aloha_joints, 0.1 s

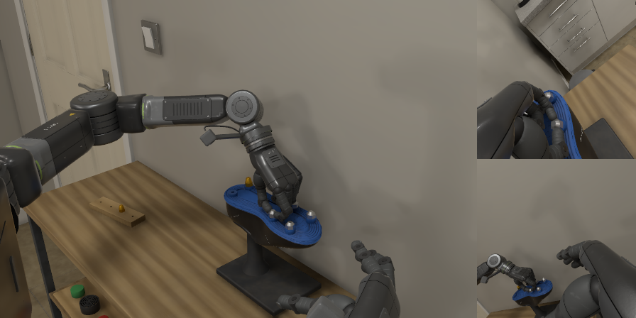R joints 38 38 -15 108 -77 53 -146, 462 -99 356, -21 95 -22, 93 27 25, 96, tips 15 -12 123, 21 106 124, 4 106 125, -13 107 122, -28 104 102. L joints 95 59 -90 82 119 -68 -52, 517 295 204, 0 1 -100, -35 94 1, 4, tips 18 -34 106, 18 -61 107, 7 -45 63, -10 -43 56, -22 -42 51. Torso joints 302. Base. Camera 246 -622 785, 20 88 -43, 97 -24 -6
[1.650, 1.028, -1.576, 1.423, 2.072, -1.178, -0.905, 0.04, 0.018, -0.034, 0.106, 0.018, -0.061, 0.107, 0.007, -0.045, 0.063, -0.010, -0.043, 0.056, -0.022, -0.042, 0.051, 0.663, 0.661, -0.255, 1.893, -1.337, 0.923, -2.552, 1.00, 0.015, -0.012, 0.123, 0.021, 0.106, 0.124, 0.004, 0.106, 0.125, -0.013, 0.107, 0.122, -0.028, 0.104, 0.102, 0.302, 0.000, 0.000, 0.000]

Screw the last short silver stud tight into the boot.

[1.609, 0.898, -1.515, 1.199, 2.172, -1.452, -1.312, 0.00, 0.018, -0.040, 0.104, 0.018, -0.056, 0.105, 0.007, -0.045, 0.063, -0.010, -0.043, 0.056, -0.021, -0.041, 0.051, 0.662, 0.660, -0.255, 1.892, -1.336, 0.924, -2.552, 1.00, 0.015, -0.012, 0.123, 0.021, 0.106, 0.124, 0.004, 0.106, 0.125, -0.013, 0.107, 0.122, -0.028, 0.104, 0.102, 0.301, 0.000, 0.000, 0.000]
